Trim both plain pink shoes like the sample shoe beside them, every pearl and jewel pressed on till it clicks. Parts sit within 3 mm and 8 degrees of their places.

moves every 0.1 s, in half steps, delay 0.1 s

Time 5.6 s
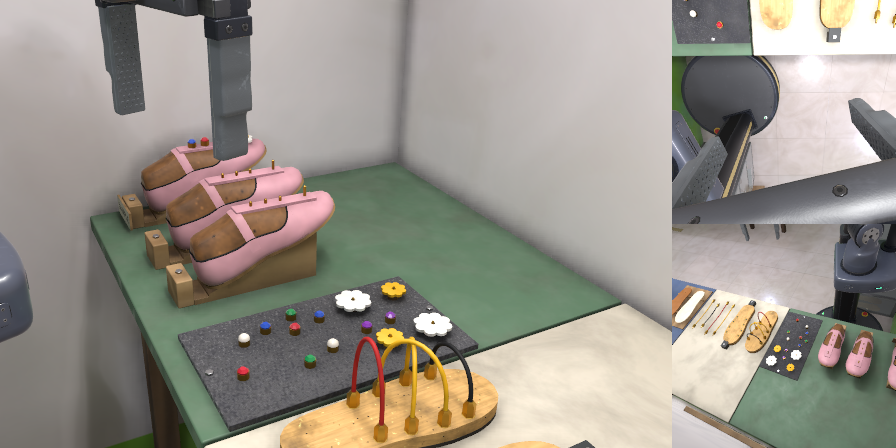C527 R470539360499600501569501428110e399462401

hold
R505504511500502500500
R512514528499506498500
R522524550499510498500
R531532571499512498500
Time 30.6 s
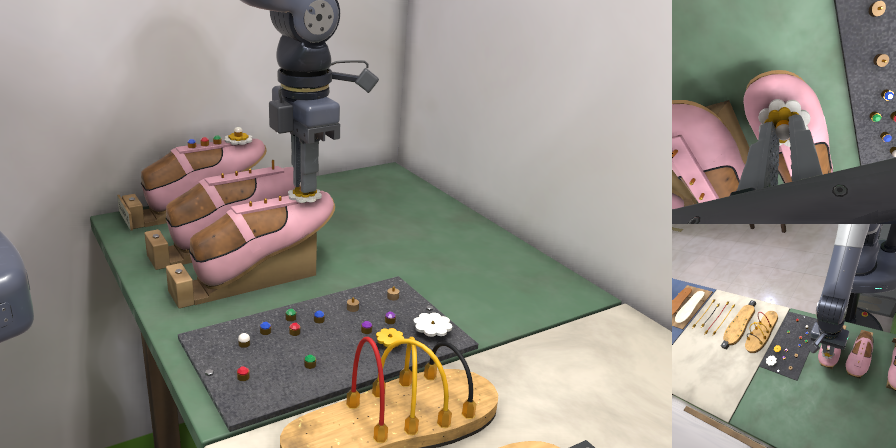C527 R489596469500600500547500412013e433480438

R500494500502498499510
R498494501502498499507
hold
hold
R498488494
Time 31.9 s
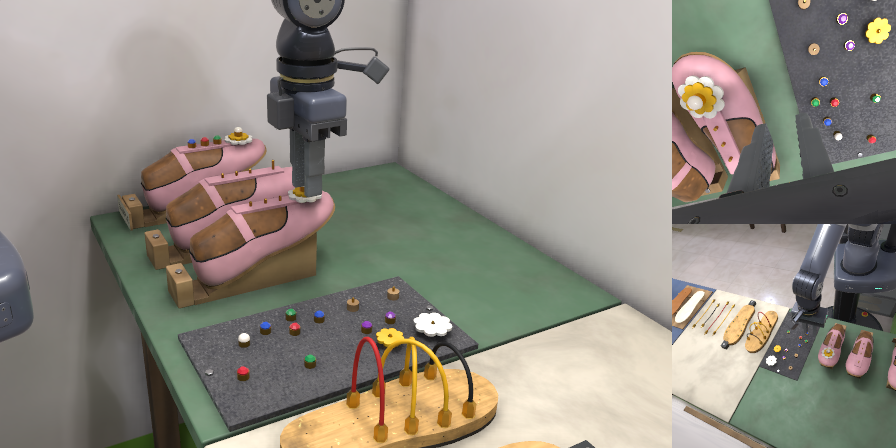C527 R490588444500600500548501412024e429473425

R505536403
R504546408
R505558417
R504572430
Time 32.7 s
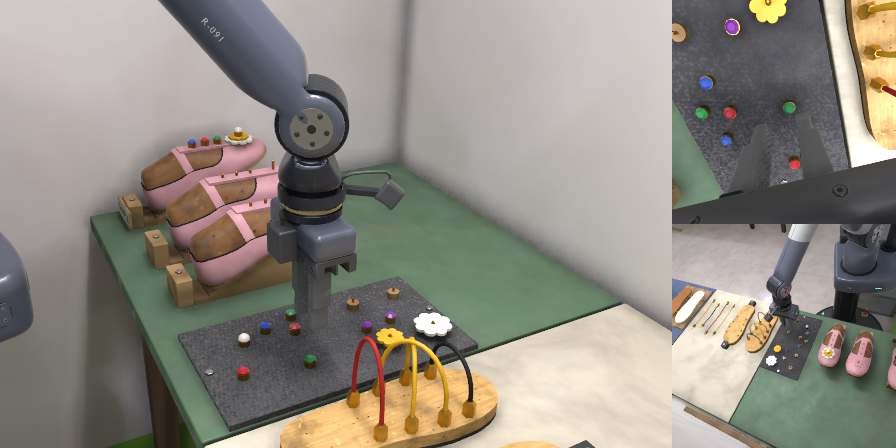C527 R492615410499600501548501412024e447486410

R499520498
hold
hold
hold
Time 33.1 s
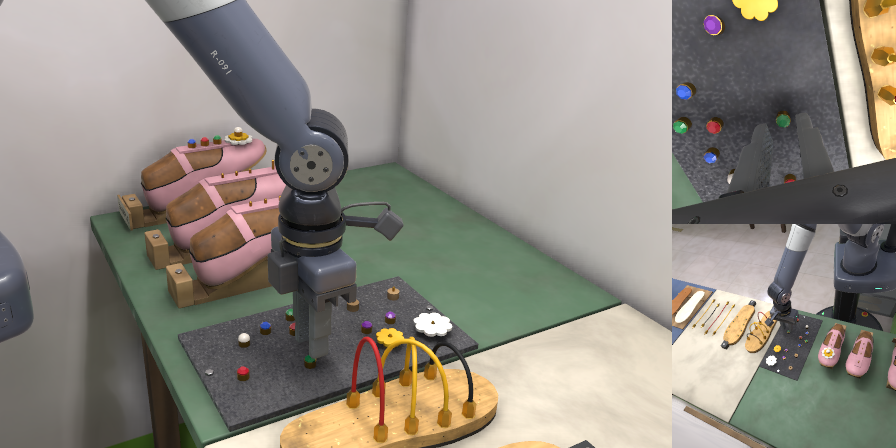C527 R492619410500600500548500412024e448488410

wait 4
R498508501
R497518502
R497524502
R498524501
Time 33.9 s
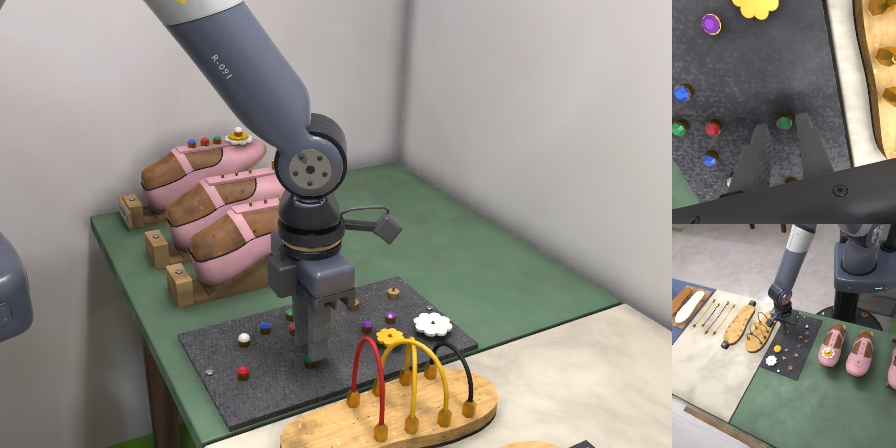C527 R492622410499600500548500412024e450490410

R500516500
R499508498
hold
hold
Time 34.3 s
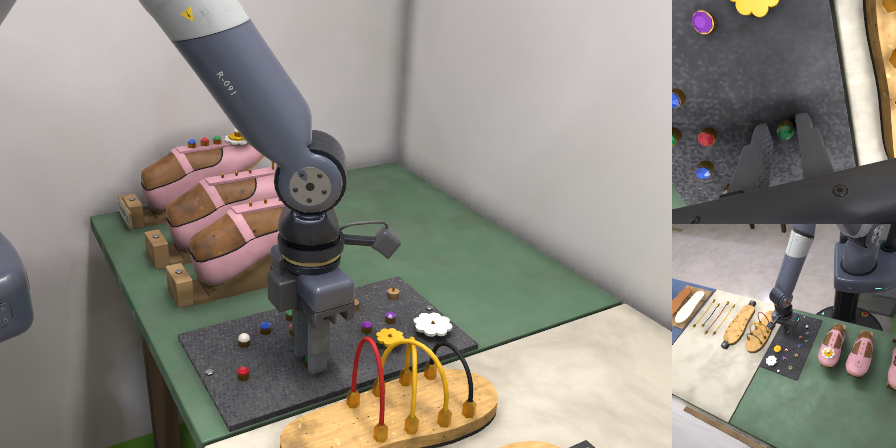C527 R492625410499600500548500412024e452491410

R498498501499502498476
hold
hold
hold
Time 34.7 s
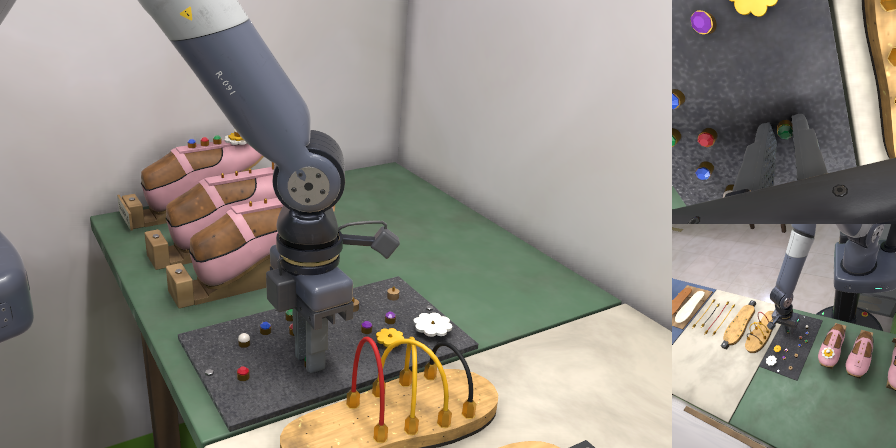C527 R492625410500600500547500412014e451491410

hold
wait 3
R500494500
R500476500
R498456501
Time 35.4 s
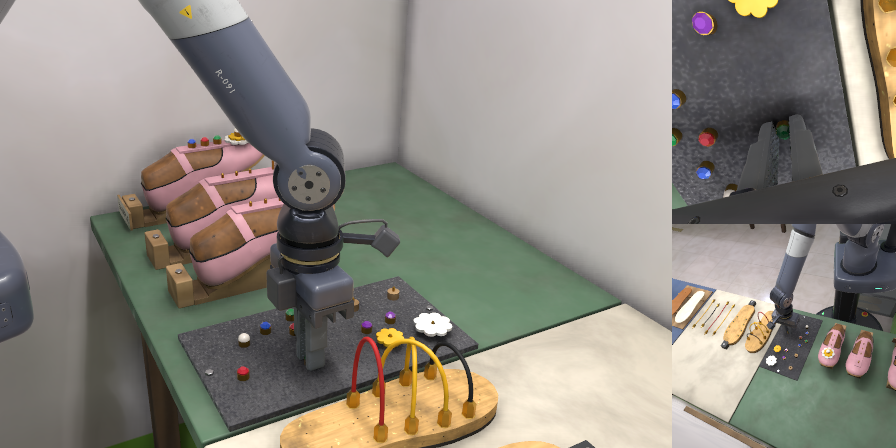C527 R492622410500600500547500412013e450490410

R493434512
R492420524
R489420544
R485428561
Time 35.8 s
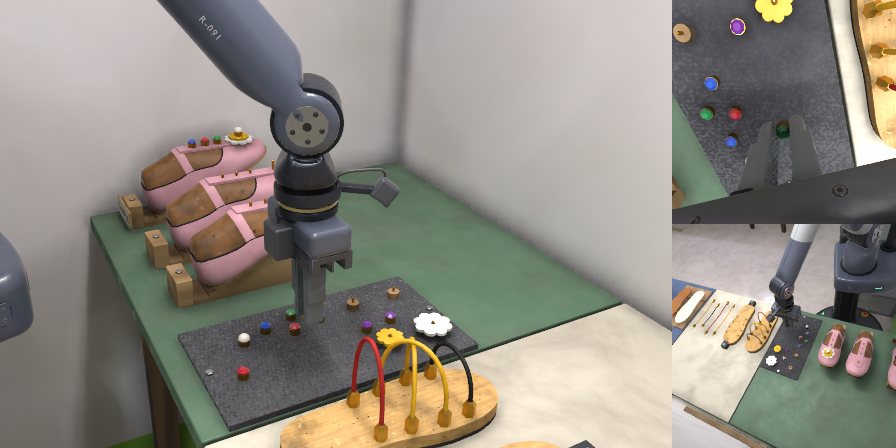C527 R490606416501600500547499412013e439480413

R484442573
R483452582
R482462587
R479470591503500501500
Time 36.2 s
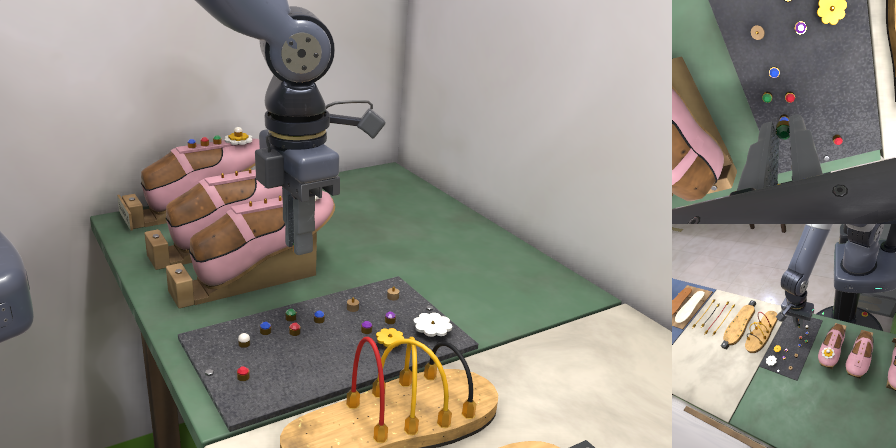C527 R487596433500600499547499412013e431474421

R480480593
R480486593
R479492594
R480500588
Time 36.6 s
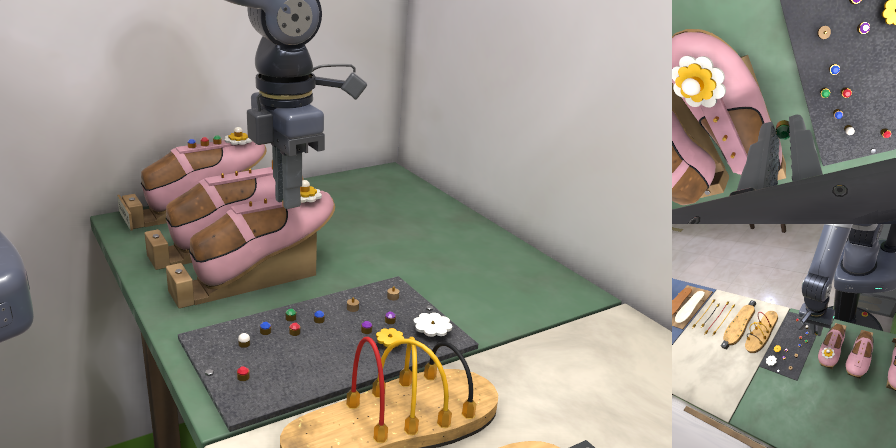C527 R483592451500600500547500412013e428473428

R485510568
R491514544
R495510521
hold
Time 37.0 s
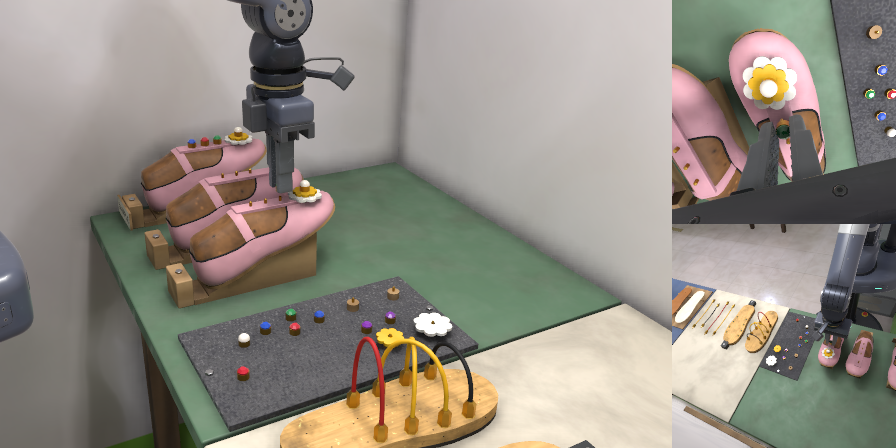C527 R480594465500600500547500412013e428476435

hold
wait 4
R501500497
hold
hold
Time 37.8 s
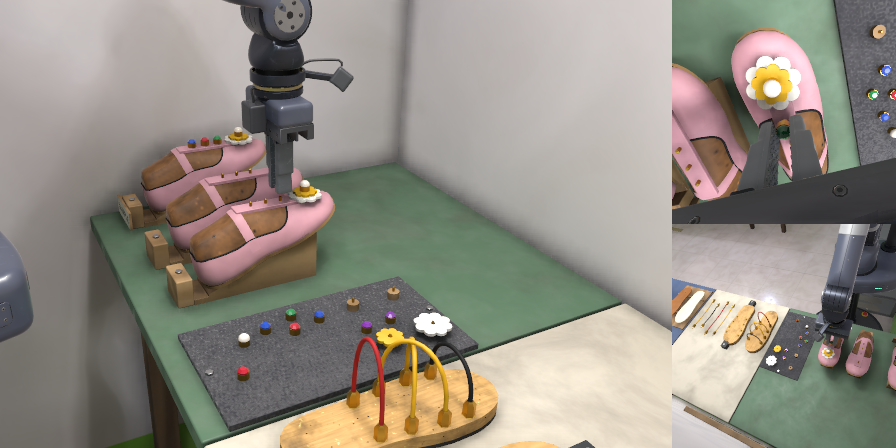C527 R480595465500600500547500412013e428476436

hold
R499504498
R499508498
R500510500
R500510500
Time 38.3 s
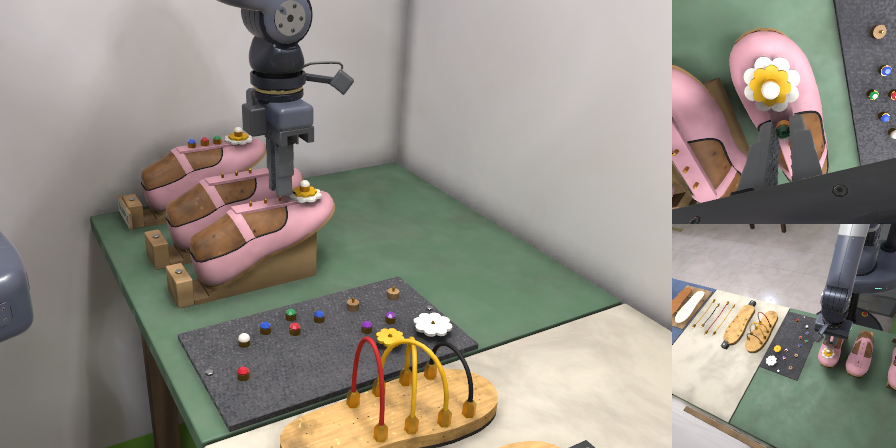C527 R480596465500600500547500412013e429477436

R499508498
R500512500
hold
hold
